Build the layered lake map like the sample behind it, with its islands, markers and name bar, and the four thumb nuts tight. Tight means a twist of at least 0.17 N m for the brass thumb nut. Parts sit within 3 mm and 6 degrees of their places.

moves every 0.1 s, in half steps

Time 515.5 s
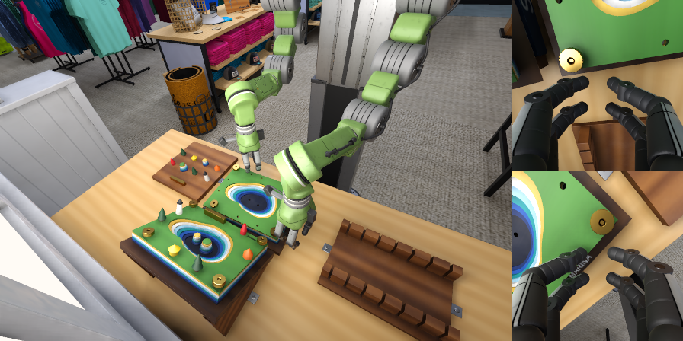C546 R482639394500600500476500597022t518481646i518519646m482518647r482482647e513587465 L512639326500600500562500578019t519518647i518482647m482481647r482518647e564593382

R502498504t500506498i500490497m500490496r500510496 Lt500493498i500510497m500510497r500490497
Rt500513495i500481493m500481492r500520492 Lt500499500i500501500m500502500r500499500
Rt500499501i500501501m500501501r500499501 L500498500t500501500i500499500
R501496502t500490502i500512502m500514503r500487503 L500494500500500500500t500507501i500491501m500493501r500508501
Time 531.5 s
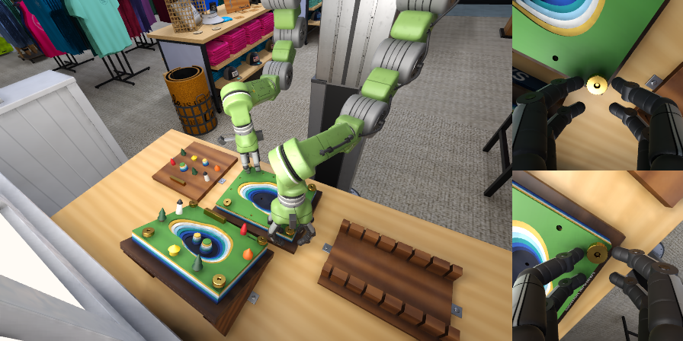C546 R484639393507600500494500600032t518476647i518525646m482523647r482477646e511592462 L510639324500600494600500508033t518524647i518475646m482476647r482523646e563590382

R500502504500482500500t500502500i500498500m500497500r500502500 L515502504499392498500t500497500i500499501m500503500r500498500
R502500504500478500500t500504500i500495500m500495500r500504500 L513502505500410500500t500495500i500505500m500505500r500496500
R502500505502478499500t500504500i500495500m500495500r500504500 L508498508500436500500t500499500i500507499
R502500505502486499500t500504500i500495500m500496500r500505500 L502500510500464500500i500506499m500505500r500496500
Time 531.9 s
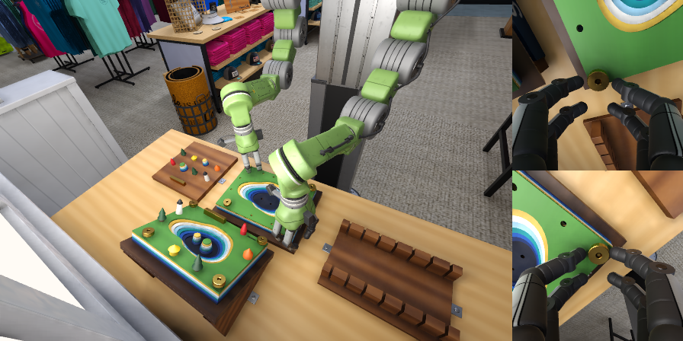C546 R484639394507600501480500598026t518480646i518522647m482519647r482480646e512591462 L513639324505600495575500566031t517524647i518477647m482480647r482521646e563591382

R500500504500494500500t500503499i500494498m500494498r500505498 Li500506499m500503500r500496500
Rt500510496i500482493m500483493r500516494 Lt502495499i500504499m500503499r500497499
Rt500518492i500471486m500473486r500526487 Lt502488496i500513495m500513495r500488495
R498500501t500520491i500468484m500475486r500525487 Lt502480493i500523490m500523489r500478490
